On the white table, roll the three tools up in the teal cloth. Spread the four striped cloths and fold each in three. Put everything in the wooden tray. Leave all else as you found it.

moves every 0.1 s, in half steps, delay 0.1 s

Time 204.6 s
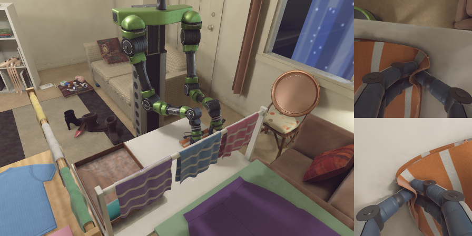C536 R540745506497600508465492593000t500492646i512505647m488505647e462705565 L573745532494600506561508421000t500510645i512497646m488497646e534705620

R492470506 L492470506499500498500
R494470505497500500500 L494470505
R494470505 L494470505499500498500
R494470505499500498500 L494468505499500498500
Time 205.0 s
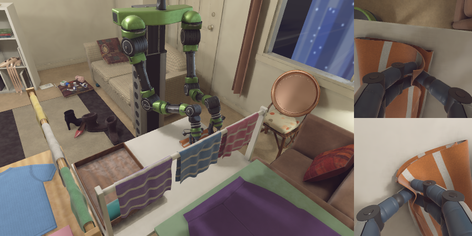C536 R539740507498600506465493593000t500492646i512505647m488505647e462705565 L572740533495600505561507421000t500510645i512498646m488497647e534705620

R494470505499500498500 L494470505
R492474503 L494474505499500498500
R494480502497500500500 L494480502
L496488501
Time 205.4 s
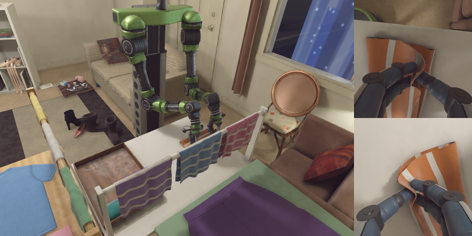C536 R538735507498600506465494593000t500492646i512505647m488505647e462706566 L572735534496600504561506421000t500510645i512498646m488497647e533705620

R497496500
hold
R497500500
hold
hold
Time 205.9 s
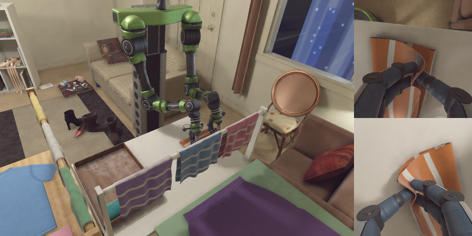C536 R538734507498600505465495593000t500492646i512505647m488505647e462706566 L572734534496600504561506421000t500510645i512498646m488497647e534705620

hold
R499508498 L499506498
R498514497502500499500 L499512496
R501522494503500500500 L502520493
R501530494 L504524492
